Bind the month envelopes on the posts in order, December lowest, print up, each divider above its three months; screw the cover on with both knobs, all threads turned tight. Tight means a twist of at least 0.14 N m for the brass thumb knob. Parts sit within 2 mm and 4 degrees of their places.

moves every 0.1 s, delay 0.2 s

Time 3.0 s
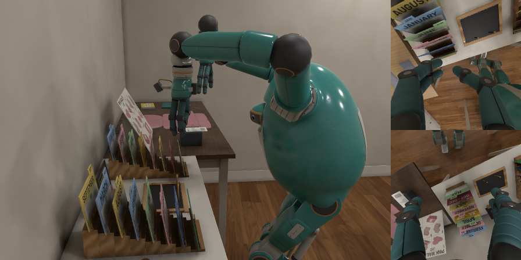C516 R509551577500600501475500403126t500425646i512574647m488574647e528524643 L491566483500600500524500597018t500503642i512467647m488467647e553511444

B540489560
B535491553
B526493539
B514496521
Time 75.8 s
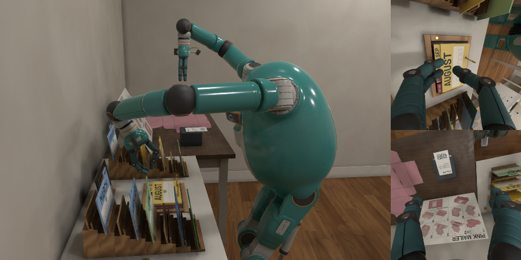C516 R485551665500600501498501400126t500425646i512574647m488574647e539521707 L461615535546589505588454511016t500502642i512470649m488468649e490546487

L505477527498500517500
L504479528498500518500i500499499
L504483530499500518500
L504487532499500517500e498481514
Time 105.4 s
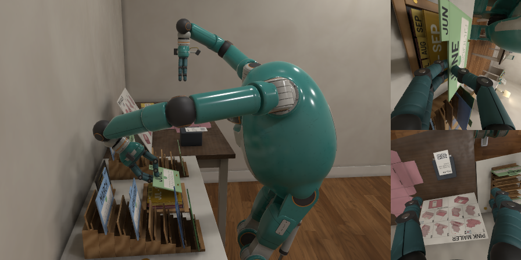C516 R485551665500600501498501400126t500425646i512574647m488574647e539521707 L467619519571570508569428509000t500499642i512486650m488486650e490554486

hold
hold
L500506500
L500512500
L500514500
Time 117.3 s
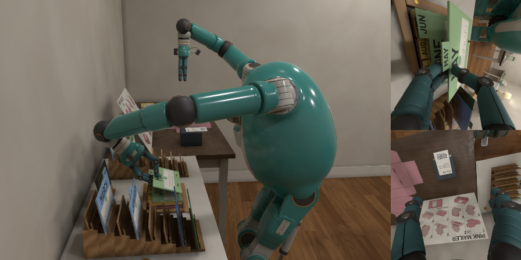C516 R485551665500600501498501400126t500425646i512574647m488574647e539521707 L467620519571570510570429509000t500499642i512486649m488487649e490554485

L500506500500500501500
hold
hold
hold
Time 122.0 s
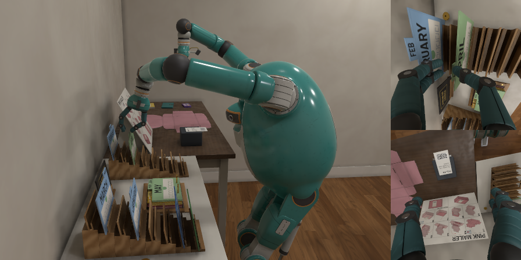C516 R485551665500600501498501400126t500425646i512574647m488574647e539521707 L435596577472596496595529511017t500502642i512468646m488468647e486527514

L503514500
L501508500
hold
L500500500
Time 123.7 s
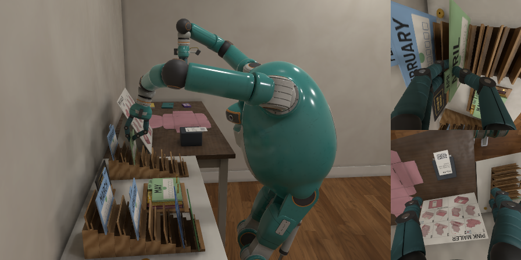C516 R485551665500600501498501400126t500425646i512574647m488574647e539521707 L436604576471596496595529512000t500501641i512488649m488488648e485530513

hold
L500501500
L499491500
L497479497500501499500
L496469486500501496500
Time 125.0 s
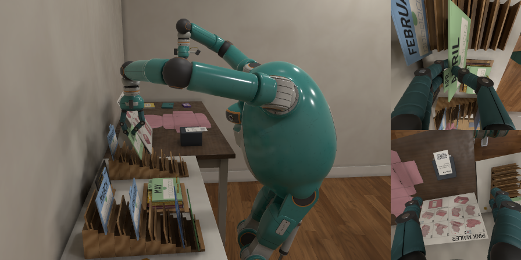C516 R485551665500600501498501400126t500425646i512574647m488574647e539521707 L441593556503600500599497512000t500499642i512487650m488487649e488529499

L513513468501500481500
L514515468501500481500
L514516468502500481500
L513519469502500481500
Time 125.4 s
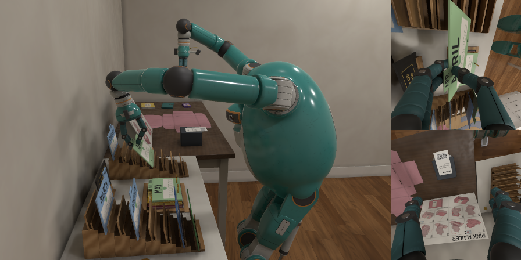C516 R485551665500600501498501400126t500425646i512574647m488574647e539521707 L448598541532595503594468511000t500499642i512487650m488487649e488535494

L512522471502500481500
L512524473501500482500
L511525475501500483500
L509524479501500489500
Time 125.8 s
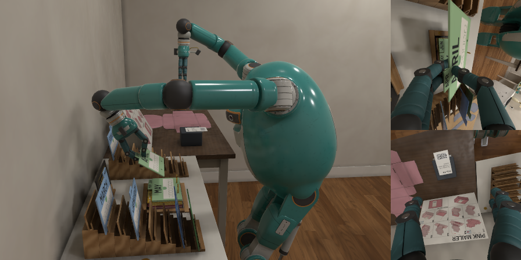C516 R485551665500600501498501400126t500425646i512574647m488574647e539521707 L455606528557582507581442510000t500499642i512487650m488487649e488545492

L508520484500501495500
L505511491
hold
hold
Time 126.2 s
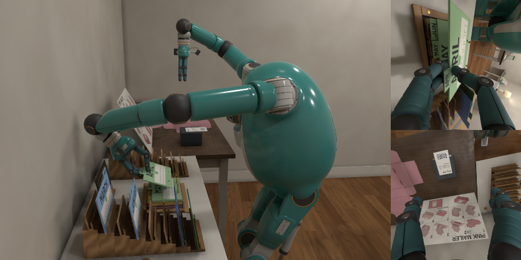C516 R485551665500600501498501400126t500425646i512574647m488574647e539521707 L459615519571570508570429509000t500499642i512486650m488487649e487554494

hold
hold
L503495500501499499500
L507492500
L511494500501499499500
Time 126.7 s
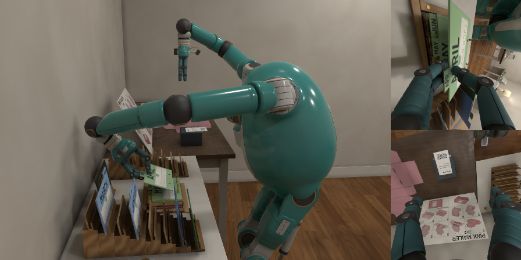C516 R485551665500600501498501400126t500425646i512574647m488574647e539521707 L460616518571570508570429509000t500499642i512486650m488487649e488555493

L514498501
L512501500501499499500
L509502500
L505504501e501497496
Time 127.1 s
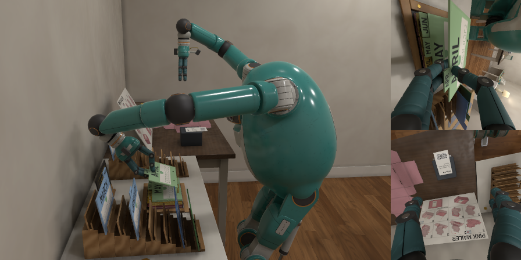C516 R485551665500600501498501400126t500425646i512574647m488574647e539521707 L464614518571569509569428509000t500499642i512486650m488487649e490553487

L502505501e500498500
L500506500
L499507500
L499509499
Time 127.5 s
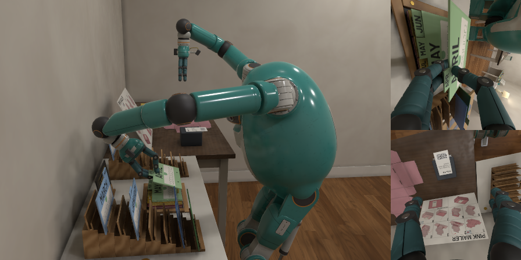C516 R485551665501600501498501400126t500425646i512574647m488574647e539521707 L467616519572569510568427509000t500499642i512486650m488487649e490552485

L499508500
L500505500
hold
hold
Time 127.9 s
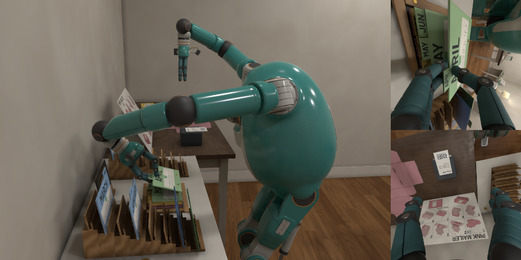C516 R485551665500600501498501400126t500425646i512574647m488574647e539521707 L467619519572569511568427508000t500499642i512487650m488487649e490554486

hold
hold
L499504500
L499509500
L500511500
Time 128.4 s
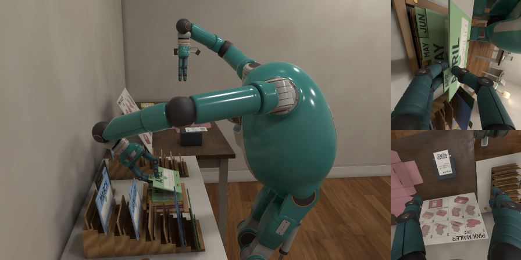C516 R485551665500600501498501400126t500425646i512574647m488574647e539521707 L467619518572569510568427508000t500499642i512487650m488487649e490554486

L500510500
hold
hold
L500500500
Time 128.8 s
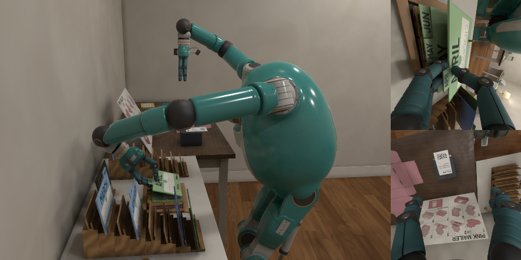C516 R485551665500600501498501400126t500425646i512574647m488574647e539521707 L467623518572569510568427508000t500499642i512486650m488487649e490557487

hold
Lt500504500i500492500m500493500
Lt500506500i500489500m500489500
Lt500509500i500490499m500490499
Lt500505500i500488500m500488500
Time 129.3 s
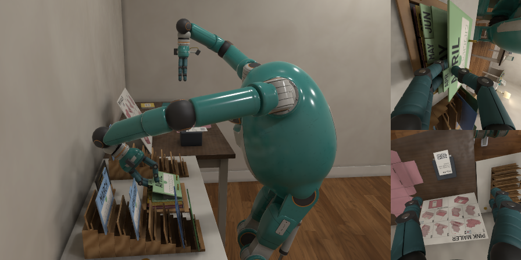C516 R485551665500600501498501400126t500425646i512574647m488574647e539521707 L467624518572569510568427508000t500499642i512485650m488486649e490557487

Lt500499500i500489500m500489500
Lt500496500i500493501m500493501
Li500498501m500498501
hold
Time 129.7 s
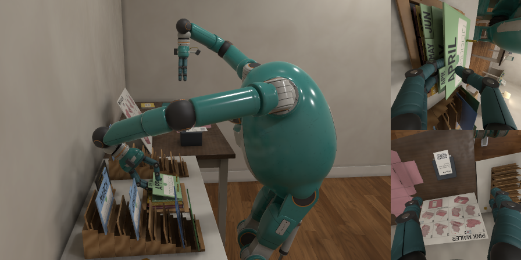C516 R485551665500600501498501400126t500425646i512574647m488574647e539521707 L467624518572569510568427508017t500506642i512471649m488472649e490557487

Lt500499500
hold
hold
L492495498499500503500
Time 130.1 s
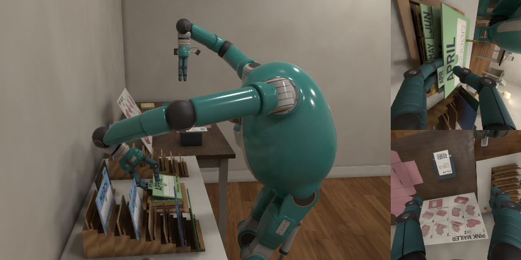C516 R485551665500600501498501400126t500425646i512574647m488574647e539521707 L467624518572569510568427508016t500503642i512469650m488470650e490557487

L485490495499500506500
L493485486499500511500
L507483477498500515500
L516480472498500517500
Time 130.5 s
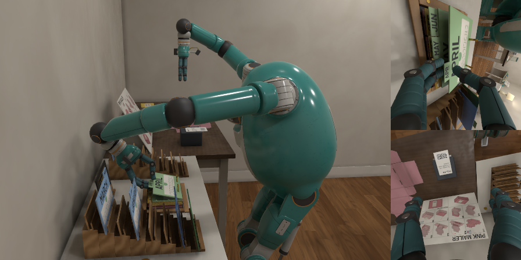C516 R485551665500600501498501400126t500425646i512574647m488574647e539521707 L463621517567573509573432509015t500502642i512469650m488470650e490555488

L520481473498500518500
L521482473498500518500
L522483472498500517500i500505499
L522485471498500517500i500502498m500499499
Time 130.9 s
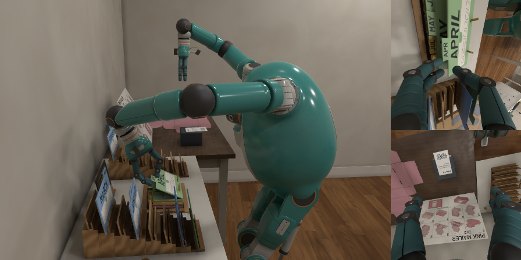C516 R485551665500600501498501400126t500425646i512574647m488574647e539521707 L469613505546589507588454511016t500502642i512467651m488470650e502542467

L522486471497500517500i500499498m500498498
L523489470497500517500i500497498m500498498
L523492470498500517500i500497498m500498498
L523495470498500517500
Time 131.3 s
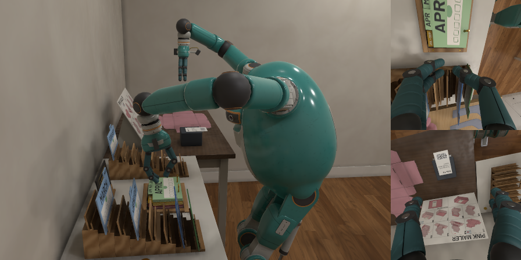C516 R485551665500600501498501400126t500425646i512574647m488574647e539521707 L478607492521598503597479513015t500502642i512470649m488469649e522532450

L522497469498500517500m500499499
L522499468498500517500
L523501468497500517500
L524503468497500516500e563489502
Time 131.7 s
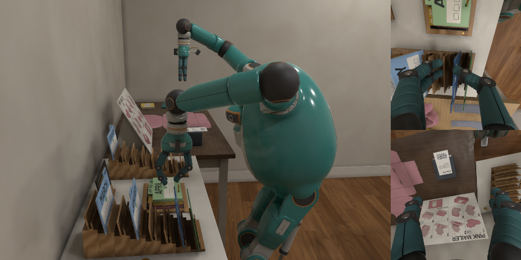C516 R485551665500600501498501400126t500425646i512574647m488574647e539521707 L488605479494600500599506513017t500502642i512468647m488468647e548526441

L523504469498501513500e558492506
L518504474499501508500
L514503479
L507502488
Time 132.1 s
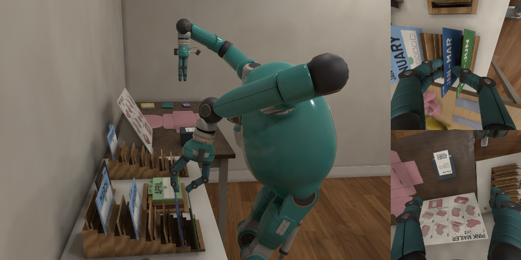C516 R485551665500600501498501400126t500425646i512574647m488574647e539521707 L498606465473596496595528511017t500502642i512468647m488467647e575521442

hold
hold
hold
hold
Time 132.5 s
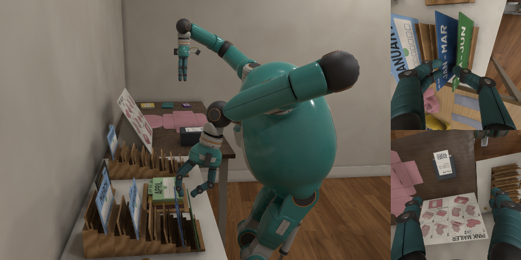C516 R485551665500600501498501400126t500425646i512574647m488574647e539521707 L500607461472596496595529511017t500502642i512468647m488467647e582520444

L501507501
L502514501501499499500
L503519501
L503520501
L503518501
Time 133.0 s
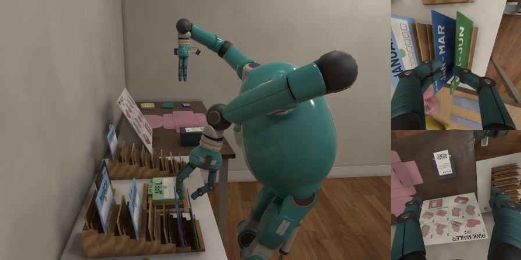C516 R485551665500600501498501400126t500425646i512574647m488574647e539521707 L501610462472596496595528512017t500502642i512468647m488467647e580520444

L502514500
L501509500
hold
L501500500
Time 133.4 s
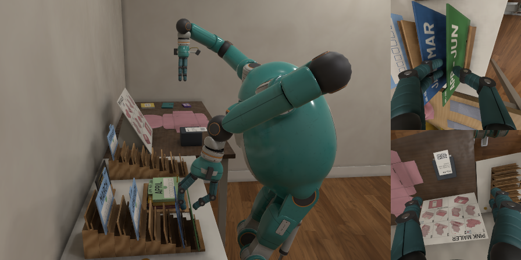C516 R485551665500600501498501400126t500425646i512574647m488574647e539521707 L502618462473596497595528512017t500502642i512468647m488467647e576520443

hold
hold
hold
Lt500495497i500512501m500512501
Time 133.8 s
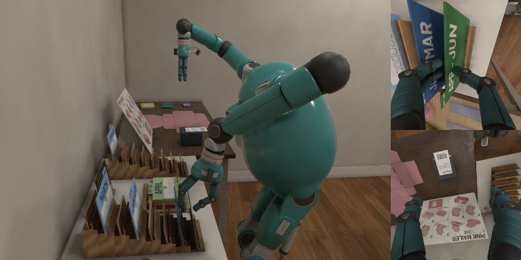C516 R485551665500600501498501400126t500425646i512574647m488574647e539521707 L502619462473596496595528512017t500502642i512468647m488467647e576520443

Li500510502m500510502
Li500510501m500510501
Li500512500m500512500
Li500513499m500513499
Li500512498m500513498
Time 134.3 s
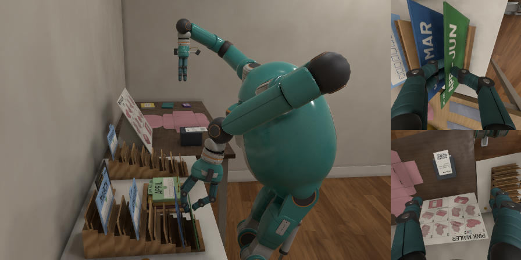C516 R485551665500600501498501400126t500425646i512574647m488574647e539521707 L502619462473596496595528512003t500498639i512478648m488478648e576520443

Lt500499499i500515496m500515496
Lt500498499i500516495m500515495
Lt500496499i500517494m500514496
Lt500493499i500518493
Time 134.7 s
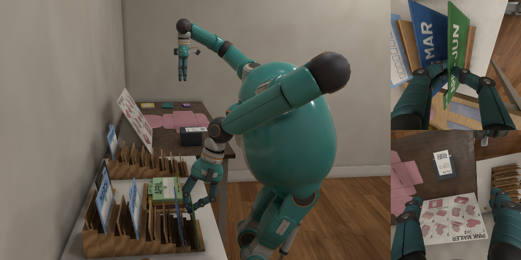C516 R485551665500600501498501400126t500425646i512574647m488574647e539521707 L502618462472596496595528512000t500500640i512487648m488487648e576520443

Lt500491499i500519492
Lt500489497
L500500500
L499492500
